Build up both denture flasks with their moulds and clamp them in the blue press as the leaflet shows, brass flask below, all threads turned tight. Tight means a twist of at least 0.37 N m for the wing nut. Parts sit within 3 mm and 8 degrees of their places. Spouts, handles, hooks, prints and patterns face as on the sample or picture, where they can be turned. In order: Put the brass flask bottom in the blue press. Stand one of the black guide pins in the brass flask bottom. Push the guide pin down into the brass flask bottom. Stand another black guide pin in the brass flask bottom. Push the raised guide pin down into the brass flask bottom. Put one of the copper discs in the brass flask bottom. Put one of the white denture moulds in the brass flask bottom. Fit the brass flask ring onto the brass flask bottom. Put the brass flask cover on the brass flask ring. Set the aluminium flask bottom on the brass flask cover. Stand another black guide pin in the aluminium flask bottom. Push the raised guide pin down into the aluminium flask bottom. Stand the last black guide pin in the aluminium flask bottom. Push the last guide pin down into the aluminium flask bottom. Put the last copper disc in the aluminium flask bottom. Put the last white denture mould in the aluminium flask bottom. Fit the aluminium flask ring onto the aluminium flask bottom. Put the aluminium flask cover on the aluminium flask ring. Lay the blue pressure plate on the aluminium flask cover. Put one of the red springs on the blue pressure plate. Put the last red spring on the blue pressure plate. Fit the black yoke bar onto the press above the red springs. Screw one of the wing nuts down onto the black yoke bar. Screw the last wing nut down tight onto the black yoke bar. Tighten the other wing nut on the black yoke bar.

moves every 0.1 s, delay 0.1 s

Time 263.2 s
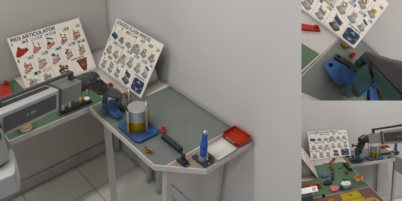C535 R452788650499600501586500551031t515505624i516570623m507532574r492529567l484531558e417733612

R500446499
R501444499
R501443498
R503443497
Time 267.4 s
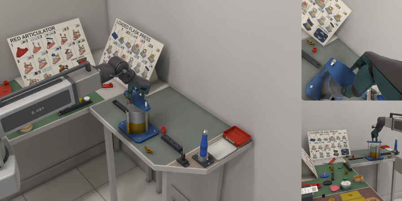C535 R484753616499600499579502562031t515505624i515570623m507533570r492528565l483531557e445704582

R501518499
R500509499
R500503499
hold
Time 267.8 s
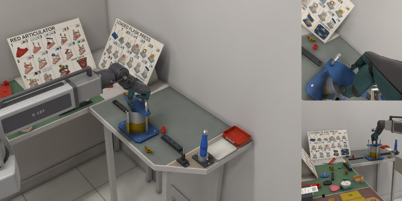C535 R484760616499600499579502562031t515505624i515570623m507533570r492528565l483531557e445710582

hold
Rt500501500i501504500r500500499l502500500
Rr500500499
Ri502504500r499500500
Ri501507500r499500500
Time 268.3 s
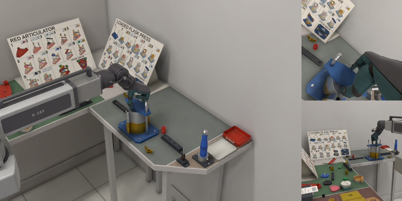C535 R484760616499600499579502562033t515505624i515574623m507533570r492528565l484531556e445710582

Ri500503500
R501502500t500501500i499499500r500500499
Rt500501500
Rt500501500
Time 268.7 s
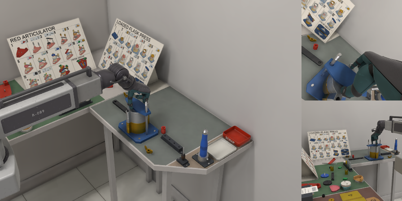C535 R484760616499600499579502562035t515505624i516577623m507533570r492528566l485531556e445710582

Rt500501500
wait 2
R500498499t501518497i501486498m500503515r499503511l498502514
R499495498t502535492i503469493m500502512r500502508l498501511
R499491498t504549483i507454482m500501505r500501501l499501505
